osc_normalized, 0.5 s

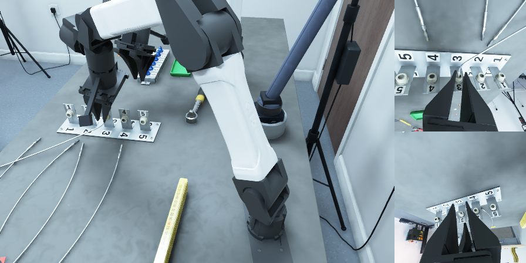R 342 -128 90, 24 39 -89, -90 43 -6, 20. L 420 28 64, 14 -31 -94, 96 -20 21, 14. Camera 196 629 511, -2 -77 -64, -100 2 0

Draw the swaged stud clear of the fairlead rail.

[0.393, 0.308, -0.267, 0.127, 0.048, 0.394, 0.47, 0.110, 0.538, 0.234, 0.000, -0.017, 0.019, -1.00]
